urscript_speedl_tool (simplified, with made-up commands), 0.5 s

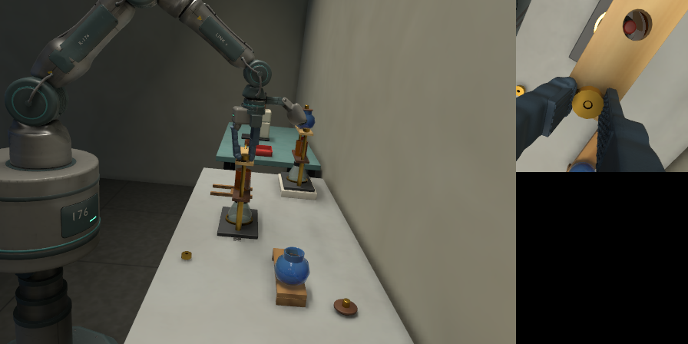R 2 298 1149, 0 100 1, 96 0 28, 26. Base. Camera 557, 3 29 96, 100 -10 0

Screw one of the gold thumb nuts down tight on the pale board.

speedl(in_tool([-0.022, -0.013, 0.000, 0.00, -0.01, 2.13]), a=5)
rq_move(215)
set_base([0.000, 0.000, 0.000])
